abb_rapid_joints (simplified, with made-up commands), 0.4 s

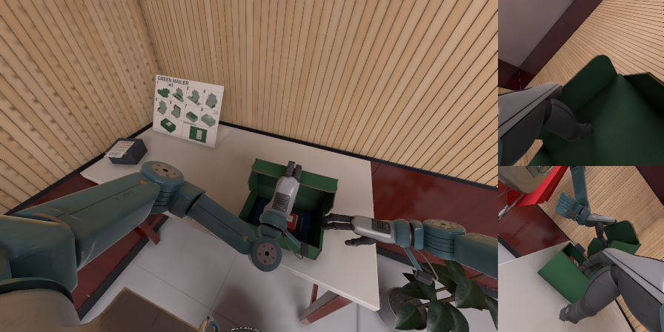R joints 83 44 -117 80 2 42 55, 471 -123 846, 7 50 -87, 0 87 50, 80, tips 15 -1 124, 21 94 126, 4 94 125. L joints 67 20 -109 107 -53 -102 105, 517 41 985, 95 -1 -32, -32 -2 -95, 27, tips 15 -30 125, 21 -74 126, 4 -71 126. Torso joints 304. Base. Head 22 44. Camera 142 30 1364, 67 27 -69, 37 -93 0
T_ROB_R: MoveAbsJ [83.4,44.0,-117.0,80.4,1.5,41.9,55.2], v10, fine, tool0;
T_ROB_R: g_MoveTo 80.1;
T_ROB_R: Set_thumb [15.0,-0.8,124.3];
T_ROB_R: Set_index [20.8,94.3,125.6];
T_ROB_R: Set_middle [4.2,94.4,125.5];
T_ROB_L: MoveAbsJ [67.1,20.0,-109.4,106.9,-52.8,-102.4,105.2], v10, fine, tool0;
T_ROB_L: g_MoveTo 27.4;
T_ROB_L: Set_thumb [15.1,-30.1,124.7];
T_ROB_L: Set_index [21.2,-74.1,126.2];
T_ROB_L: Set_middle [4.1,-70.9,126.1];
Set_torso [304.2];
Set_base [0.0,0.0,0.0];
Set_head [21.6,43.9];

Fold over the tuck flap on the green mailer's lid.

T_ROB_R: MoveAbsJ [83.7,43.1,-118.2,79.8,0.6,40.9,56.1], v20, fine, tool0;
T_ROB_R: g_MoveTo 64.8;
T_ROB_R: Set_thumb [15.2,-0.3,124.2];
T_ROB_R: Set_index [21.8,85.3,125.6];
T_ROB_R: Set_middle [4.4,88.1,125.6];
T_ROB_L: MoveAbsJ [66.8,19.8,-109.6,105.3,-51.9,-101.5,105.8], v20, fine, tool0;
T_ROB_L: g_MoveTo 8.8;
T_ROB_L: Set_thumb [14.8,-30.0,124.7];
T_ROB_L: Set_index [20.2,-53.1,122.5];
T_ROB_L: Set_middle [4.4,-57.6,123.3];
Set_torso [303.0];
Set_base [0.1,0.0,0.0];
Set_head [21.5,43.9];
